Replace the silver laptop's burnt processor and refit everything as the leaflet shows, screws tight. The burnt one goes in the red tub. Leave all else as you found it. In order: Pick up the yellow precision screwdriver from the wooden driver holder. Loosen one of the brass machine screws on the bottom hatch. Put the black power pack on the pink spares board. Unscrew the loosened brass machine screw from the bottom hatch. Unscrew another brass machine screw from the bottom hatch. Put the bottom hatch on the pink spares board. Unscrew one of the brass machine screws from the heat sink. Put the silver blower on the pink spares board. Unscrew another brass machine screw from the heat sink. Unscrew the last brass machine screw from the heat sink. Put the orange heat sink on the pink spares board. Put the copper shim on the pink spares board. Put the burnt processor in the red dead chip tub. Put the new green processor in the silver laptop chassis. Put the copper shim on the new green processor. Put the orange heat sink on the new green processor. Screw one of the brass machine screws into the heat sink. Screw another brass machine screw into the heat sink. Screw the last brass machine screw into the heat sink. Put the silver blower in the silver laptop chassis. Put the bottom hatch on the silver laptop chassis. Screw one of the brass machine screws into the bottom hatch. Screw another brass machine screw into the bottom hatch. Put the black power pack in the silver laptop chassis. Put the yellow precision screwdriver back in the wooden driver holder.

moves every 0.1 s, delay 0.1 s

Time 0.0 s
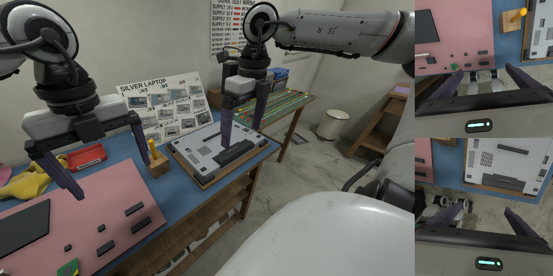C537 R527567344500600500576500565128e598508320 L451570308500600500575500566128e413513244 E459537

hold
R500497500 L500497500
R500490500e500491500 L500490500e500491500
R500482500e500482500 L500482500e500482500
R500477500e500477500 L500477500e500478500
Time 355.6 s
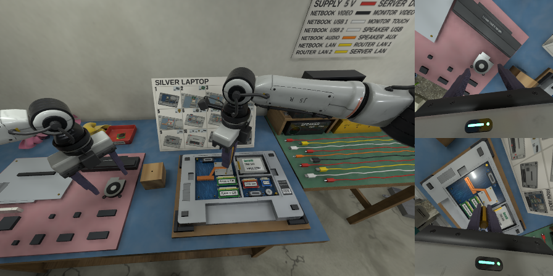C545 R519605327500600500554500584017e589537301 L422615316500600500566500575082e372536261 E500545

R500505501500547500500
R500506501500557500500
R500506501500560500500
R500506500501560500500
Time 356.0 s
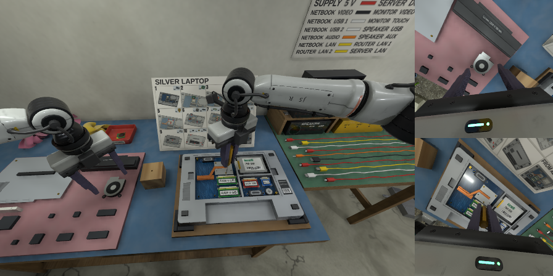C545 R519605328500600500590500543017e589535301 L422614316500600500566500575082e372536261 E500545

R500506499501560500500
R501506499501560501500
R501506500500560501500
R502506500500560501500
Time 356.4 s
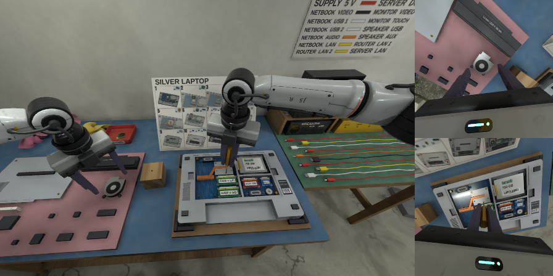C545 R519605327500600500590500457017e589536301 L422614316500600500566500575082e372535261 E500545

R502506500500560500500e503500499
R502506501500560500500e500499500
R501506501500561499500e500501500
R501506501500561499500e500502500
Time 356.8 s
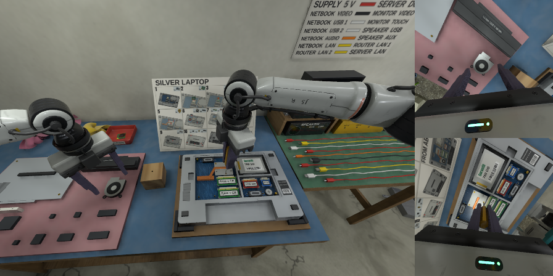C545 R519606327499600500523500403017e590536301 L422615316500600500566500575082e372536262 E500545

R500506501501560499500e500501500
R501506500501560499500
R501506500501560500500
R501506500500560500500
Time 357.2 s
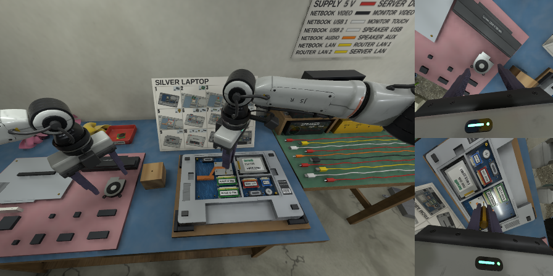C545 R519605327500600500439500421017e589535301 L422615316500600500566500575082e372536262 E500545

R501506500500560500500
R501506500500561499500e500500500
R501506500500561499500e500499500
R501506500499560499500e500500500
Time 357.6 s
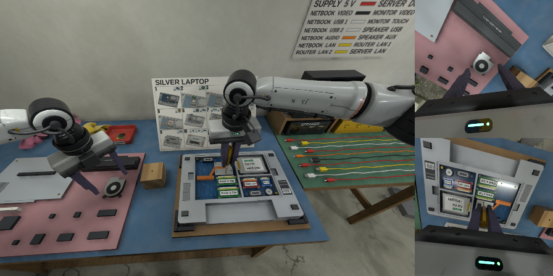C545 R519605327499600500400499499017e590536301 L422615316500600500566500575082e372536262 E500545

R500506500499560500500e500501500
R500505500500560500500
R500505500500560499500
R500505500499560500500
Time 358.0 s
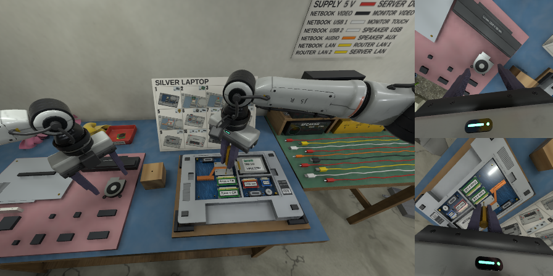C545 R519605327500600501436499577017e589535301 L422615316500600500566500575082e372536262 E500545

R501505500499556500500
R500505500500535500500
R500505500500513500500
hold
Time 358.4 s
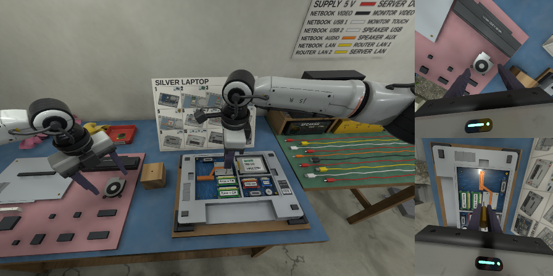C545 R519605328500600500502500600017e589535301 L422615316500600500566500575082e372536261 E500545

hold
hold
R500500499
R500495499500497500500
R500494500500476500500
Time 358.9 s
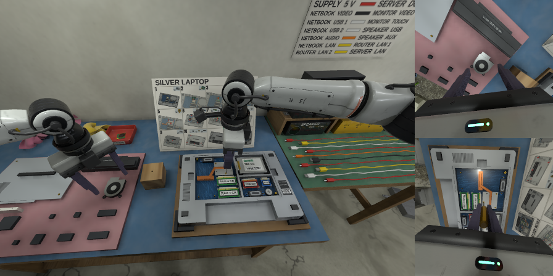C545 R519605327500600500507500600017e589535301 L422615316500600500566500575082e372536261 E500545

R500497499499453500500
R500500499499443500500
R500500500500441500500
R500500500501441500500
